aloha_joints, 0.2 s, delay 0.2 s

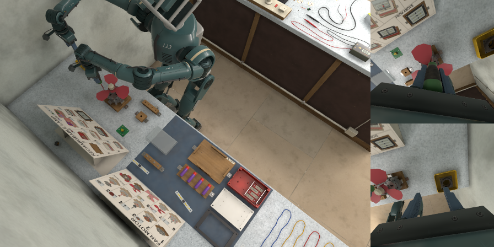R joints 123 56 -107 91 -72 100 24, 469 -325 290, 0 1 -100, 17 -98 -1, 56. L joints 110 -8 -97 61 112 -91 37, 465 -105 247, 0 0 -100, -52 -85 0, 29. Torso joints 366. Base. Camera 599 780 1422, -25 -31 -92, -77 64 0
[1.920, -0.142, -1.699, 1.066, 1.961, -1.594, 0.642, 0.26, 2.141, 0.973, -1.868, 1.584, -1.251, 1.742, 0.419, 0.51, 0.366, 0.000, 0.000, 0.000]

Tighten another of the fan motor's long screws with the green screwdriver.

[1.891, -0.143, -1.663, 1.064, 1.913, -1.614, 0.152, 0.01, 2.140, 0.973, -1.868, 1.583, -1.252, 1.741, 0.418, 0.51, 0.366, 0.000, 0.000, 0.000]
